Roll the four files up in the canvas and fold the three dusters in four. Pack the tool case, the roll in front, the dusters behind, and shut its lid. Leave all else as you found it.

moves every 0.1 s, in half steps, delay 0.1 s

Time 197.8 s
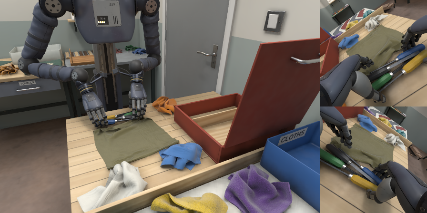C527 R432619449515598509552500414049t515523624i521590626m504585625r488583622l473586609e335568491 L466616462483598494467500594092t515507624i521400626m504399625r487399621l473401605e489577565

L500500500
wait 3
Rm500492500
hold
hold
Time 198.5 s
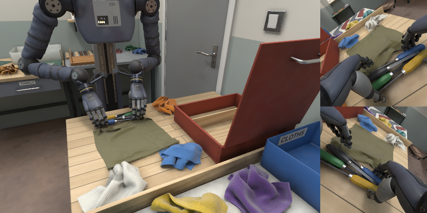C527 R432619448515598509552500414049t515523624i521590626m504585625r488583622l473586609e335568491 L466615462483598494467500594092t515507624i521400626m504399625r487399621l473401605e489577565

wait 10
Rm500492499
hold
hold
hold
L501510498t500497500i500501500m500502500r500502500l500502501
L499518497t500494500i500505500m500505500r500506500l500504502
L498518499t500494500m500505500l500504502
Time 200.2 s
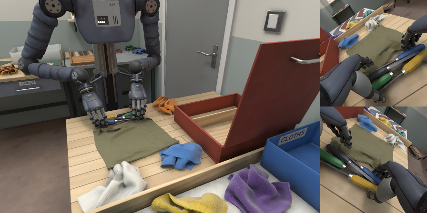C527 R432619448515598509552500414049t515523624i521589626m504585625r488583622l473586609e335568491 L466617462483598494467500594090t515506624i521401626m504400625r487400621l473402605e489577565

L499512502t500494500i500504500m500505500r500506500l500504502
L499506502t500494500i500504500m500505500r500506500l500504502
L499504502t500494500i500504500m500505500r500506500l500504502
L499502502t500494500i500504500m500505500r500506500l500504501
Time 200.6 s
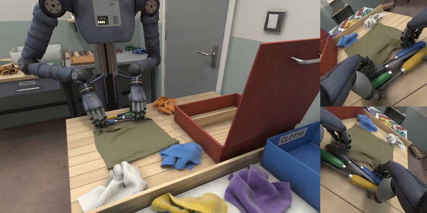C527 R432619448515598509552500414049t515523624i521589626m504585625r488583622l473586609e335568491 L466619462483598494467500594076t515498624i521407626m504407625r487408621l472407608e489577566

L499500502t500494500i500504500m500505500r500506500l500504501
L499500502t500494500i500504500m500505500r500506500l500504500
Lt500500501i500504500m500500501r500505500l499502500
Lt500501500i500504500m500499500r500505500l499499499
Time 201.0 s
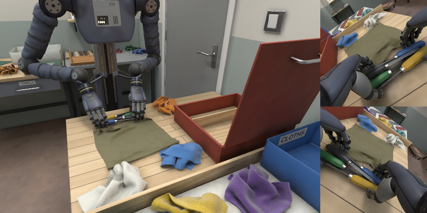C527 R432619448515598509552500414049t515523624i521589626m504585625r488583622l473586609e335568491 L466619462483598494467500594067t515494624i521412626m504411625r487414621l473417611e489577566

Lt500499500i500499500m499500500r501502500
Lt500493500i500501500m500502500l499497498
Lt500488500i500503500m500503500l499497498
Lt500483499i500507500m500505500l499497498
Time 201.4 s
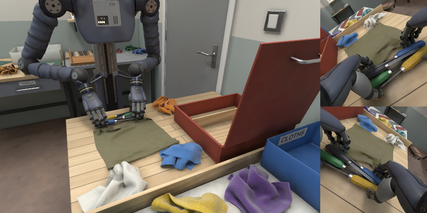C527 R432619448515598509552500414049t515523624i521589626m504585625r488583622l473586609e335568491 L466619463483598494467500594065t516492625i521413625m504411625r487415621l473418611e489577566

Li500507500r500502500l499497498
Lt500485499i500508500m500506500r500503500l499498498
Lt500486499i500508500m500507499r500504500l499499498
Lt500486499r501505500
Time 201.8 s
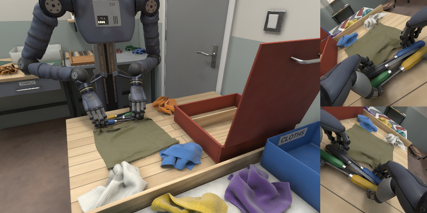C527 R432619448515598509552500414048t515524624i521589626m504585625r488583622l473586609e335568491 L466619463483598494467500594060t515488624i521415626m504412626r487415621l473417610e488577566

Lt500485498m500507499l500500499
Rt499507499 Lt501485498i500506499m500507499r501506500l500502500
Rr500501500 Lr500506500
Li500507499r500502500l500503500
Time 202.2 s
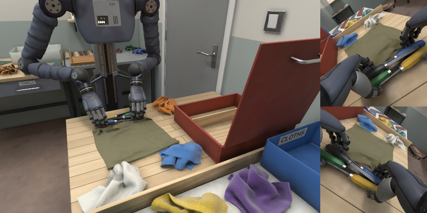C527 R432619449515598509552500414046t515525624i521588626m504583625r488582622l473586609e335568491 L466619463483598494467500594049t515482624i521419625m504418624r488419621l472419609e489577566

Rt499507499i500498500m501493499r500498500l500498500 L501500498500500500500t501487498i500508499m500505500r500502500l500504500
Rr500498500 Li500508500l500503500
Lr500502500
R499506502t499507498m500493499 L500500500i500509500m500504500r500502500l500501500
R499504502 L500496500
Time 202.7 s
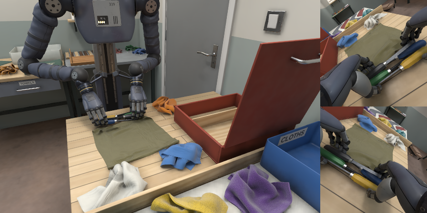C527 R432619449515598509552500414045t515526623i521587626m504583625r488581622l473584609e335568491 L466619463483598494467500594048t515482624i521419625m504420625r487420622l472422609e489577566

R499498502 L499492502t501486498m500505499l500501500
R498492504t499507499i500498500m500492499 L497488501r500502500l500501500
R498488504 L498484504
R498486504t500506499r500499500 L498482504i500509499m500504500l500501500
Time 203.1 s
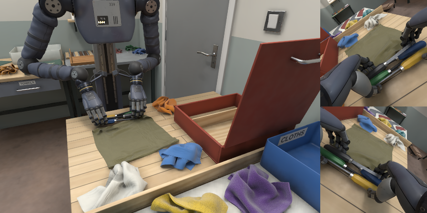C527 R432617449515598509552500414040t514529623i521586626m504581625r488581622l473584609e335567491 L466617463483598494467500594041t516478624i521422626m504422625r487421622l472423609e488577566

R498488504t501500500i500502499m500496500l500498500 L498486504t500488498i500509499m500504500r500502500l500502500
R498492504i500502499m500498500 L499492502t499496499i500506499m500503500l500504500
R499494502t501500501i500500499m500499501r500499500l500497500 L500494500t499501501m500503500l500505500
Rm500498500 Lt499501501m500503500r500501500l500504500
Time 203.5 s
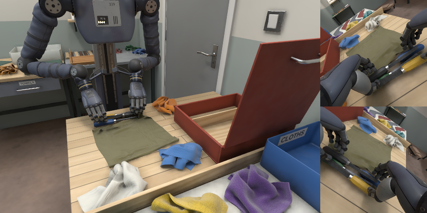C527 R432615450515598509552500414037t515530623i521587625m504576625r488580622l473581609e334567491 L465614463483598494467500594027t516470623i521430624m504427625r487422622l472428609e488577567

Rt500497502i500497500m500497501r500496500l499495500 Lt500499500i500502500r500501500l500503500
Rt500499501i500495500m500496500r500495500l499494500 Lt500502501i500501501m500502501r500504500l500504500
Rt500500501i500495500m500496500r500495500l500494500 Lt500500501i500502501m500504501r500505500l500505500
Rt500503500i500495500m500495500r500495500l500494500 Li500502501r500505500l500505500
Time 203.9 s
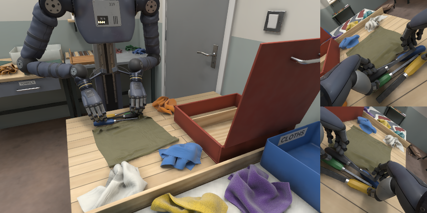C527 R432615450515598509552500414034t515529624i521582625m504573625r488576622l472576609e334567491 L465614463483598494467500594026t515471624i521431625m504429625r487426622l472432609e488577566

Ri500495500m500495500r500495500l500494500 Lt500498501i500504500m500505500r500505500l500505500
Rt500503500i500495500m500495500r500495500l500495500 Lt500497500i500505500m500506500r500505500l501506500
Ri500495500m500495500r500495500l500495500 Lt500497500i500505500r500505500l501506500
Rt500503500i501495500m500495500r500495500l500495500 Lt500496500i500505500m500505500r500505500l500505500
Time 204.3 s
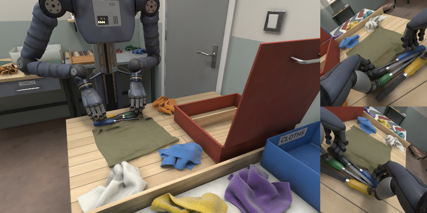C527 R432615450515598509552500414024t515532624i521576625m504566625r488569622l472568609e334567491 L465614463483598494467500594017t516468624i521437626m504436626r488432622l473440609e488577566

Rt500503500i501495500m500495500r500495500l500495500 Li500505500m500506500r500505500l500505500
Rt500503500i500495500m500495500r500495500l500495500 Lt499496500i500505500m500506500r500505500l500505500
Rt500504500i500495500m500495500r500495500l500495500 Lt499496500i500505500m500506500r500505500l500505500
Rt500504500i500495500m500495500r500495500l500495500 Lt500496500i500506500m500506500r500505500l500504500
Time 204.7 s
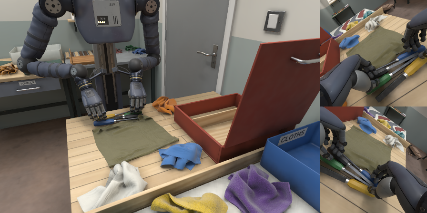C527 R432615450515598509552500414015t515535624i521570625m504560625r488563622l472563609e334567491 L465614463483598494467500594007t515464624i521442626m504443626r488438622l472445609e488577566

Rt500504500i500495500m500495500r500495500l500495500 Lt500495500i500506500m500506500r500505500
Rt500504500i500495500m500495500r500495500l500495500 Lt500495500i500506500m500505500r500505500
Rt500504500i500495500m500495500r500495500l500495500 Lt500495500r500505500
Rt500504500i500495500m500495500r500495500l500495500 Lt500496499i500504499m500502499r500507500
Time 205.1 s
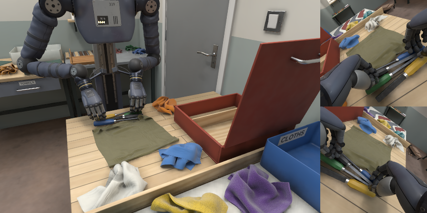C527 R432615450515598509552500414003t515541625i521564625m504554625r488557622l472556609e334567491 L465614463483598494467500594000t515459625i521448626m504449626r487445622l472447609e488577566

Ri500495500r500495500l500496500 Lt501491497i499507498m500503499
Ri500495500r500495500 Lt501489496i499508497m500503498
Ri500495500 Lt501496499i500504499m500501500
Ri500495500 Lt501497499i500503499
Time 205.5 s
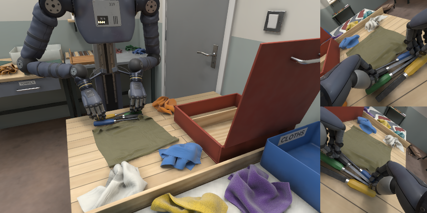C527 R432615450515598509552500414000t515542625i521558626m504551626r488552622l472553609e334567491 L465614463483598494467500594000t514458624i521449626m504450625r487449622l472447609e488577566

Ri500495500
Ri500494500 Lt501497499
Rt500502499i500499499 Li500502499
Rt500508497i499496498m500497499
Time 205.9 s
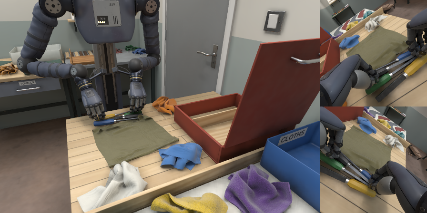C527 R432615450515598509552500414000t515542625i521554626m504551626r488551622l472553609e334567491 L465614463483598494467500594000t514459625i521450625m504450625r487449622l472447609e488577566

Rt501514495i499494497m500496498 Lt501496499
Rt501508498i500496499m500497499 Lt501497499i500500499
Rt500503499i500498499m500499499 Li500499500
Ri500498499 Lt500497499
Rt500503499
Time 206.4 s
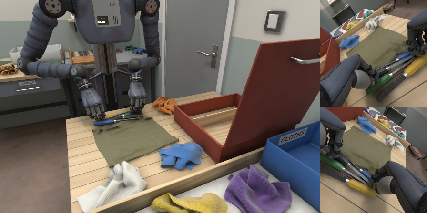C527 R432615450515598509552500414000t515544624i521555625m504551625r488551622l472553609e334567491 L465614463483598494467500594000t514460624i521451625m504450625r487449622l472447609e488577566

Lt501496499
Lt501496499
hold
hold
hold
hold
hold
Lt501497499
hold
hold
hold
Lt500496499
hold
hold
hold
Lt501497499
hold
hold
hold
Li501499500
hold
hold
Li500498500
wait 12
R501498503496498498500 L498498504497504496500
R499494506490494497500 L496496507492506494500
R497492510483490498500 L494494511488510489500e517492523
R498490512477486497500 L494492515482514486500
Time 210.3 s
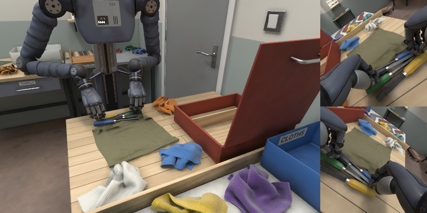C527 R431614450516599503555494417000t515544624i521555625m504551625r488551622l472553609e333566493 L465613464488599490472506596000t514460624i521451625m504450625r487449622l472447609e490576569

R498490512477486497500 L494492515481514485500
R497490514477486497500e478484516 L494492515482514484500
R497490514477486497500e478484516 L495492513482514484500
R496492512478486495500 L495494513482514486500
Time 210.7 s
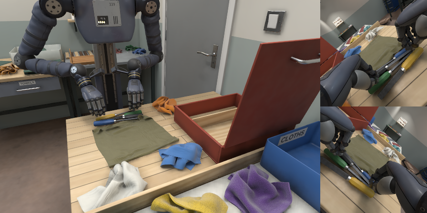C527 R431612453520597486564476427000t515544624i521555625m504551625r488551622l472553609e328563497 L464611467499597475485524596000t514460624i521451625m504450625r487449622l472447609e493573576

R498494508481488497500 L496494512486512488500
R499496506486492497500 L495496509489508490500
L498498504
hold
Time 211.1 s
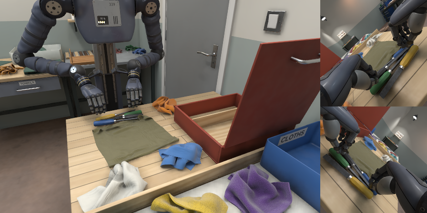C527 R431611454522595479567469433000t515544624i521555625m504551625r488551622l472553609e326561500 L463610469503595469492531595000t514460624i521451625m504450625r487449622l472447609e494571580

R500500500500500500500
hold
hold
R500498500
hold
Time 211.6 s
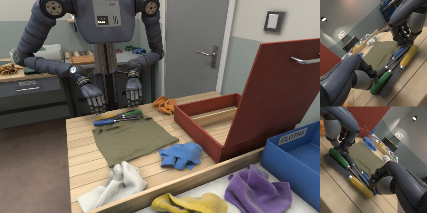C527 R431611454522595479567469433000t515544624i521555625m504551625r488551622l472553609e326561500 L464611468503595469491531595000t514460624i521451625m504450625r487449622l472447609e494571580

Lt500500499i501497500
Lt509494498i502489503m500495502r500499500
Lt532482491i505456503m499471508r498486504l498496501
Lt545468479i508424487m499434502r496456504l490478501
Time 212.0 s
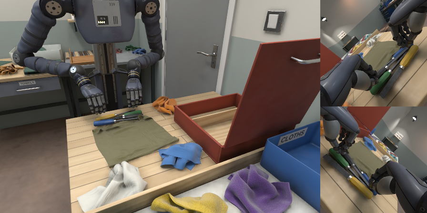C527 R431611454522595479567469433000t515544624i521555625m504551625r488551622l472553609e326561500 L464611468503595470491531595000t525456623i524438628m504443628r487446623l472447610e494571580

Lt539457465i505419470m500415484r495429492l487455494
Lt513453457i501445469m502428472r497427477l487442481
Lt496464466i499474479m502461477r499451476l494454478
Lt493480481i498493493l500476484
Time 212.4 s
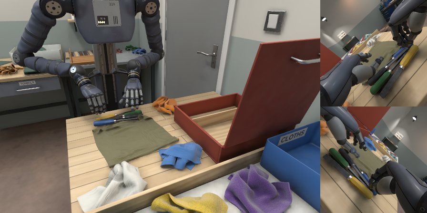C527 R431611454522595479567469433000t515544624i521555625m504551625r488551622l472553609e326561500 L464611468503595470491531595035t562410586i528361602m504358613r482372613l458395601e494571580

Lt497493494i499497496m500493493r500490491l502490490
Lt498498500i500497496r500494494l502495495
Rt508506498i500504501m500503502r500501500 Lt499498499i500498497l501496496
Rt531517491i503539501m499523507r498514504l498504501 Lt499499500l501498498
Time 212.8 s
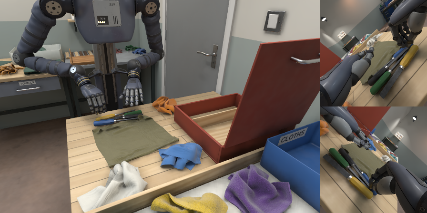C527 R431611454522595479567469433000t515544624i521555625m504551625r488551622l472553609e326561500 L464611468503595469491531595029t556397574i527358599m504347603r482356599l459378586e494571580

Rt544531479i505572487m498561503r495542504l491521502 Lt500500501r500499498
Rt540541465i504573477m500585486r495576489l485543495 Lt500500501r500500499
Rt514544459i503552471m501577472r497577474l489556483 Li500497496
Rt498533468i501524480l496546478
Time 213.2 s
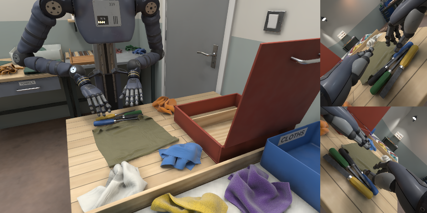C527 R431611454522595479567469433033t565585592i526633608m503634619r482622617l459593606e326561500 L464611468503595470491531595029t556396575i527358600m504347602r482355597l460377585e494571580

Rt496517482m501517485r500521483l500528481
Rt493507495i500504496m500505494r500507492l501512489
R500502500m500503497l501506494
R498510504496500498500t496502500l501503497 L499510502496500500500
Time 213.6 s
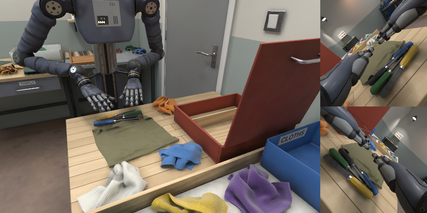C527 R431611454522595479567469433030t558603574i527643597m504652604r482644599l459621587e326561500 L464611468503595470491531595029t555396575i526358599m504347602r482355597l460377585e494571580

R498522508492500494500t501500500m500501499 L497522505491500500500
R498536512488500489500t501500500 L495536509485500499500
R496546516485500485500i500500499 L493548512479500498500
R495550518485500485500m500499500 L493550512479500498500
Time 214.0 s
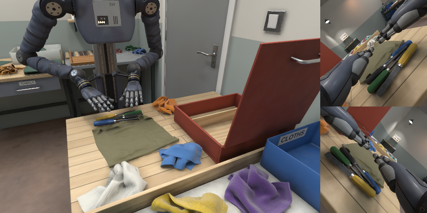C527 R431617455529591471564459436029t557603575i527644597m504651605r482645597l460623585e329561513 L463618469504591459492541591029t555396575i526358599m504347602r482355597l460377585e487569586

R500544513487500486500t501500500i500500499 L495542509480500499500
R497540514489500490500t499501500m500499500 L495538509485500499500e372478516
R495536513494500495500m500504495 L494536511491500500500e402482505
R495530509t500500499i500500501e593496572 L494530508e500502496
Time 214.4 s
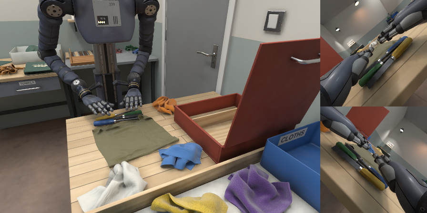C527 R430626458536586465561449439027t556604574i527643596m504648609r483645597l460623585e348561540 L462626471504586450492550586029t555396575i526358599m504347602r482355597l460377585e465565589

R501524503498500499500t499500500e565502536 L497524501498502499500e558516492
R503522499 L504522497e553516489
R503518499m500504495 L503518499e530510491
R498512499 L499514502e520506492
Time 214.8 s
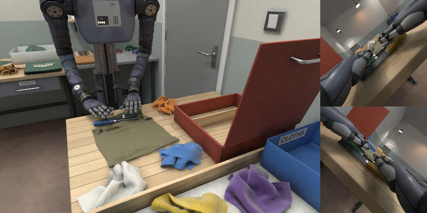C527 R430631459536586464561449439028t556604574i527644597m504650607r483645597l460623585e359561546 L462631471504586449493551586029t555396575i526358599m504347602r482355597l460377585e475568587

R498506499e502502496 L497508501e512504495
R500504500e496502495 Le504502497
R502502501m500499500
Rm500503496
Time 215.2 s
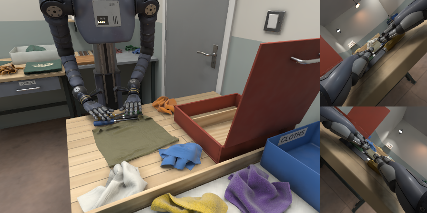C527 R430632459536586464561449439028t555604574i527644597m504650606r483645597l460623585e359562545 L461632472504586449493551586029t555396575i526358599m504347602r482355597l460377585e477568587

hold
L500500500
R500504500 L500502500
L500504500
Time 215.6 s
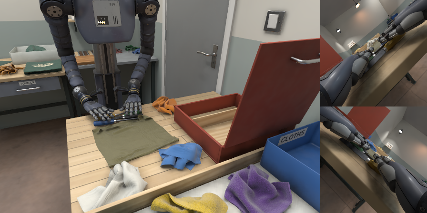C527 R430632459536586464561449439028t555604574i527644597m504650606r483645597l460623585e359562545 L461632472504586449493551586029t555396575i526358599m504347602r482355597l460377585e477569587

Rm500499500
R500502500m500503496 L501502498
R500504500 L500502500
L500502500
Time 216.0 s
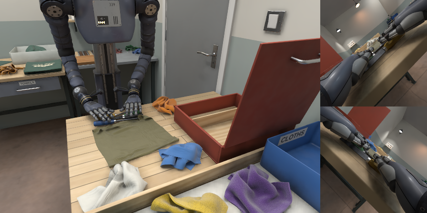C527 R430633459536586464561449439028t555604574i527644597m504649607r483645597l460623585e360562545 L461633471504586449493551586029t555396575i526358599m504347602r482355597l460377585e477569586

R501502498 L500502500
R500504500 L500504500
R500504500
R500504500 L500502500
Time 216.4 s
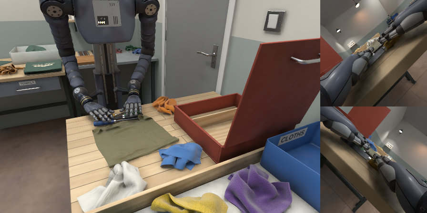C527 R430634459536586464561449439028t555604574i527644597m504650606r483645597l460623585e361562545 L461633471504586449493551586029t555396575i526358599m504347602r482355597l460377585e478569586

Rm500499500 L500504500
Rm500503495
Rm500504495
Rm500505493 Li500500499
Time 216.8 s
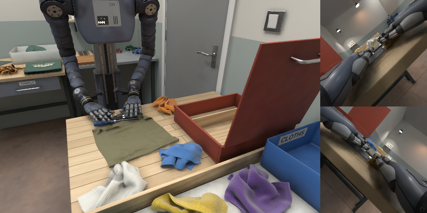C527 R430634459537586464561448439028t555604574i527644597m504650606r483645597l460623585e361562545 L461634471504586449493551586029t555396575i526358599m504347602r482355597l460377585e479569585

Rm500504494
Rm500500499 Li500500499
Li500498497
R500502500m500499501 L500502500i501497496
R500504500m500503496 L500504500
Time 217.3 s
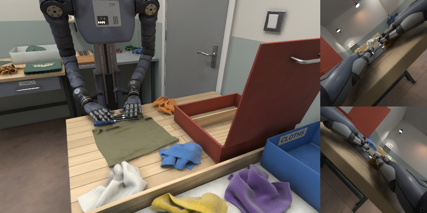C527 R430634459537586464561449439028t555604574i527644597m504650606r483645597l460623585e361562545 L461634471504586449493551586028t555396575i526360601m504347602r482355597l460377585e479569585

R500506500 Li501497495
Rm500503495 L500504500i501497495
Rm501503495 Li501497495
R500504500m501503495 Li501497495
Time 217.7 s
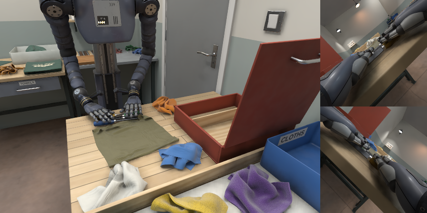C527 R430635459537586464560448439029t555604574i527644597m504652604r483645597l460623585e362563545 L461635472504586449493551586029t555396575i527358598m504347602r482355597l460377585e479570585

Rm501503495 L501502498i500497495
R501504498m500503495 Li500497494
R504504493m500503494 L504502493i500497493
R506504485m500503494 L506502485i501496493
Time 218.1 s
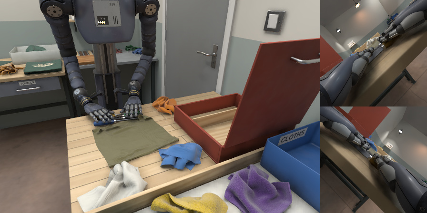C527 R430635458537586464560448439029t556604574i527644597m504653603r483645597l460623585e362563545 L462635471504586449493551586030t555396575i527355596m504347602r482355597l460377585e480570585

R508504480m500504493 L509502478i500498496
R509504478m500504493 L509502478i500502503
R510504476m500503495 L511502479i500502504
R510506476t499500502m500502498 L511502479i500503505
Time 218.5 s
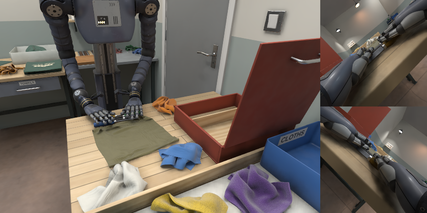C527 R432635454537585464560448439030t556604573i527644597m504655601r483645597l460623585e361566540 L463635467504586449493551586030t556396574i527354593m504347602r482355597l460377585e478571582

R509506478 L509502478
R509504478m500501499 L509504478
R510504476t499499503 L511504479
R510506476m500499501 L509502478
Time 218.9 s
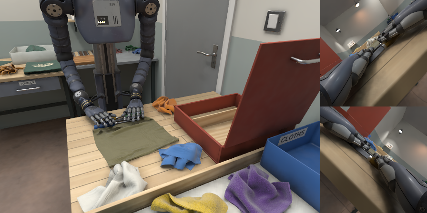C527 R434635450537585464560448439031t557604573i527644597m504656599r483645597l460623585e359568535 L466636463504586449493551586029t556396574i527356597m504347602r482355597l460377585e477573578

R509506478 L509504478
R509506478t500498503 L512506477
R510506476m500498502 L512504477
R510506476t499498503 L510504476
